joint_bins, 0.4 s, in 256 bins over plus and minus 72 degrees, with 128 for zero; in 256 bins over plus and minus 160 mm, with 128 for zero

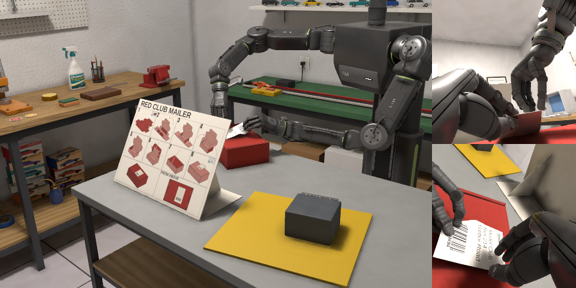R joints 95 52 -113 83 124 -42 -35, 573 -226 128, -10 8 -99, 63 78 0, 12, tips 13 27 105, 18 52 105, 3 52 105, -10 53 102, -23 54 92. L joints 24 0 -66 81 92 43 -50, 517 -173 117, 73 -59 -33, -51 -15 -85, 0, tips 13 -32 104, 20 -38 104, 3 -44 104, -11 -41 102, -23 -43 91. Torso joints 767. Base. Camera 1342 1177 645, -43 -83 -36, -88 47 -4

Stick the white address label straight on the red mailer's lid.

123 123 128 126 126 133 130 39 128 128 128 128 128 128 128 128 128 128 128 128 128 128 128 128 128 128 128 128 128 128 0 128 128 128 128 129 128 128 128 128 129 129 128 128 128 128 128 128 128 128
